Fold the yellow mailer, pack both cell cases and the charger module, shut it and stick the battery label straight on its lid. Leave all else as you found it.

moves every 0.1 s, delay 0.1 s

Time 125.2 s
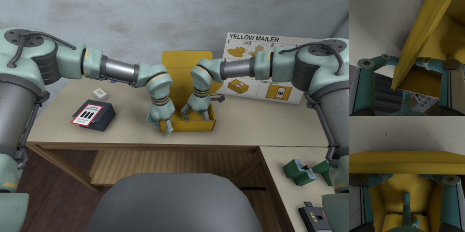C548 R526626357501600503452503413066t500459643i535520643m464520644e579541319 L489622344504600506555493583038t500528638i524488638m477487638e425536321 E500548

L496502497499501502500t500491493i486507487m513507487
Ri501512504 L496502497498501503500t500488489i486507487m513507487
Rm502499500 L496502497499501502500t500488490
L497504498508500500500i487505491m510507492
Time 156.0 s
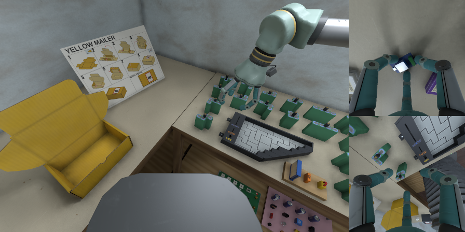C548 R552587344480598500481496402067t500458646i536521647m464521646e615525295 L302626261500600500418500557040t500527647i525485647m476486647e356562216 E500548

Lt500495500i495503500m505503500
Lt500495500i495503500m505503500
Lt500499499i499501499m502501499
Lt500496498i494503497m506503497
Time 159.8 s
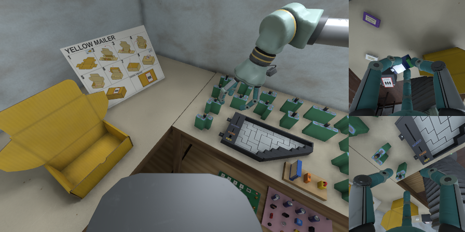C548 R552587344480598500481496402067t500458646i536521647m464521646e614525294 L359561297500600499533501594023t500518645i518490646m483491646e357530234 E500548

L553463531501527499500e522449530
L565464523501533499500e522455528
L575471504501536499500m510504495e517468519
L579482480501537499500e509483506
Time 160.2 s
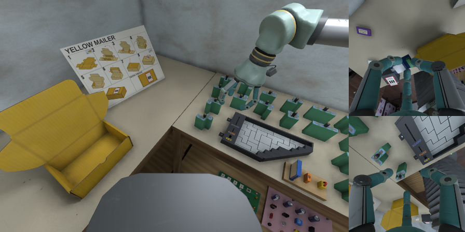C548 R552587344480598500481496402067t500458646i536521647m464521646e614525294 L376550307500600499560501580023t500518645i518490646m483491646e363514242 E500548

L578490462501536499500e504492499
L576499454501537499500e502496501
L574507455500538500500e503496507
L563526473500538500500
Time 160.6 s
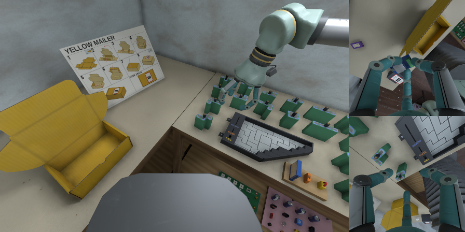C548 R552587344480598500481496402067t500458646i536521647m464521646e614525294 L402546298500600500588500548023t500518645i518490646m483491646e365510243 E500548

L547548499499538499500
L533565521499536499500
L524574534500536498500
L520577536500535499500e507515549
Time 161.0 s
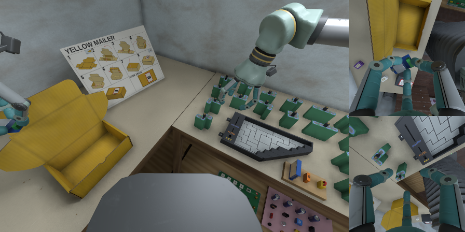C548 R552587344479598500481496402067t500458646i536521647m464521646e614525295 L419559295499600500600501506023t500518645i518490646m483491646e366510251 E500548

L517577535501534499500e508519550
L514575527501532499500
L509572517501530499500
L504569508501525499500
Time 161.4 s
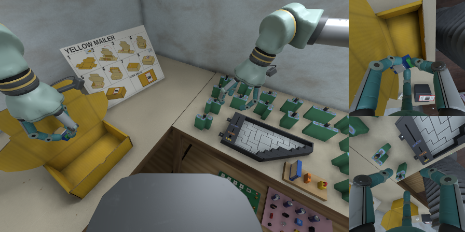C548 R552587344480598500481496402067t500458646i536521647m464521646e614525294 L425581305499600499596500472023t500518645i518490646m483491646e369515266 E500548

L501565503501519499500e502528525
L500562500501511499500e505524524
L500560499e509515525
L500552499501502500500e515506526
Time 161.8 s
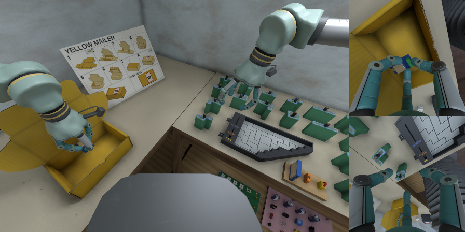C548 R552587344479598500481496402067t500458646i536521647m464521646e614525294 L427604309500600499585500447023t500518645i518490646m483491646e370523275 E500548

L500542499i489504495e514502523
L500528499e511501517
Le507501510
Lt500498499i493502497m506502498
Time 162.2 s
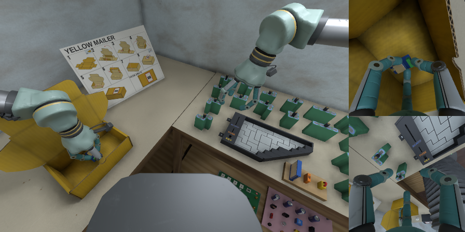C548 R552587344479598500481496402067t500458646i536521647m464521646e614525294 L427623309500600500583500444023t500518645i518490646m483491646e374525283 E500548

hold
hold
Lm507502497
Lt500498499i495502498m505501498
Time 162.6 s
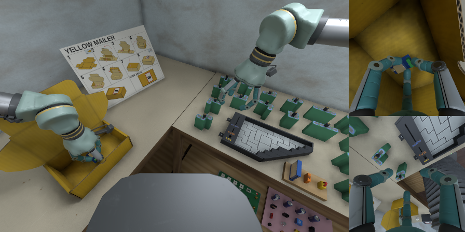C548 R552587344479598500481496402067t500458646i536521647m464521646e614525294 L427624309500600500583500444024t500519646i518490646m482491646e375525284 E500548

Lt500499500i499501500m502500500
Lt500501500i501500500m499500500
Lt500503500i502499500m498499500
Lt500504500i503498500m497498500
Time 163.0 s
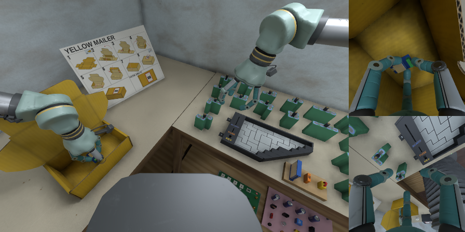C548 R552587344479598500481496402067t500458646i536521647m464521646e614525294 L427624309500600500583500444025t500519646i519490646m482490647e375525284 E500548

Lt500505500i504497500m496497500
Lt500513500i511493500m489493500
Lt500521501i517489500m483489500
Lt500527501i523487500m477486500
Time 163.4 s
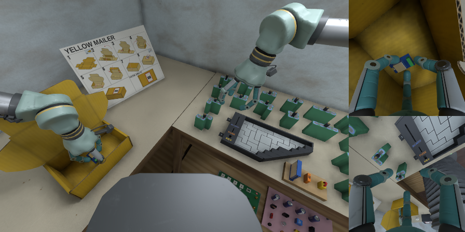C548 R552587344479598500481496402067t500458646i536521647m464521646e614525294 L427624309500600500583500444042t500529646i526485646m475486646e375525284 E500548

Lt500528500i525485500m475485500
Lt500521500m481489500
Li511494500
Lt500506500
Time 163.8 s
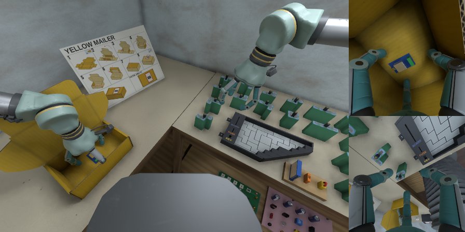C548 R552587344479598500481496402067t500458646i536521647m464521646e614525294 L427624309500600500583500444102t500559647i551470647m449471647e375525284 E500548

Lt500503500
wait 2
Lt500501499
hold
L501495498
